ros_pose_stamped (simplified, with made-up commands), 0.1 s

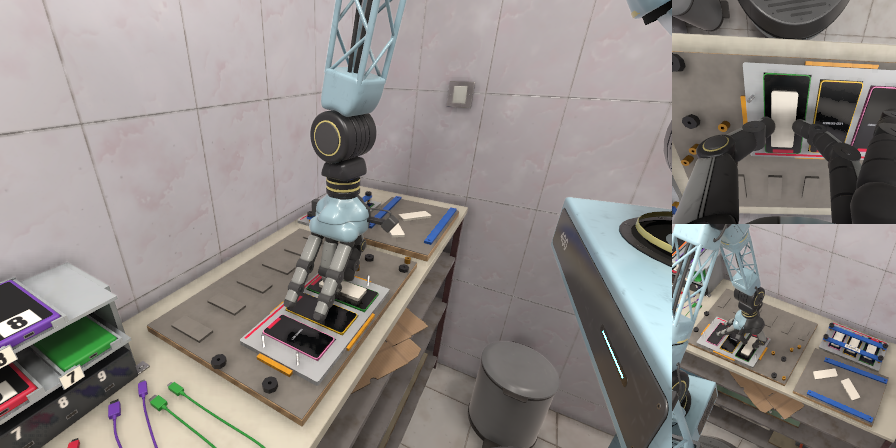R 502 -114 58, -1 1 -100, 17 98 1, 22, tips 0 -24 176, 30 123 158, 0 21 178, -30 125 157. Camera 309 418 447, 33 -84 -43, -93 -37 1
pose: {position: {x: 0.5017, y: -0.1136, z: 0.0580}, orientation: {x: -0.087, y: -0.996, z: -0.003, w: 0.005}}
gripper: {position: 0.0223}
thumb: {thumb_x: 0.0000, thumb_y: -0.0242, thumb_z: 0.1757}
index: {index_x: 0.0303, index_y: 0.1232, index_z: 0.1584}
middle: {middle_x: 0.0000, middle_y: 0.0215, middle_z: 0.1777}
ring: {ring_x: -0.0303, ring_y: 0.1249, ring_z: 0.1569}

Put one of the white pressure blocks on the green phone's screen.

pose: {position: {x: 0.5021, y: -0.1149, z: 0.0579}, orientation: {x: -0.087, y: -0.996, z: -0.003, w: 0.005}}
gripper: {position: 0.0227}
index: {index_x: 0.0303, index_y: 0.1251, index_z: 0.1570}
middle: {middle_x: 0.0000, middle_y: 0.0211, middle_z: 0.1778}
ring: {ring_x: -0.0303, ring_y: 0.1246, ring_z: 0.1575}
